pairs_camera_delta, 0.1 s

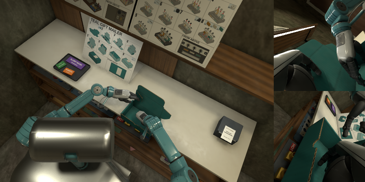R 38 180 1222, 15 38 91, -60 -69 39, 42, tips 14 4 124, 15 79 125, 6 43 74. L -19 57 1187, 59 38 71, -81 22 55, 28, tips 15 -18 124, 16 -79 125, 6 -44 74. Base. Camera 1945, 5 -53 -85

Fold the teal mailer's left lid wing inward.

R: position x=+2 y=+10 z=+9 rotation rx=-0.7 ry=+0.0 rz=+0.1 grip=+1 thumb thumb_x=+5 thumb_y=+1 thumb_z=+1 index index_x=+0 index_y=+1 index_z=+0 middle middle_x=+0 middle_y=+0 middle_z=+0 | L: position x=-18 y=+5 z=-3 rotation rx=-0.1 ry=-0.1 rz=+0.0 grip=+1 thumb thumb_x=+0 thumb_y=+0 thumb_z=+0 index index_x=+0 index_y=-1 index_z=+0 middle middle_x=+0 middle_y=+0 middle_z=+0 | base forward=+0 left=+0 turn_left=+0.0
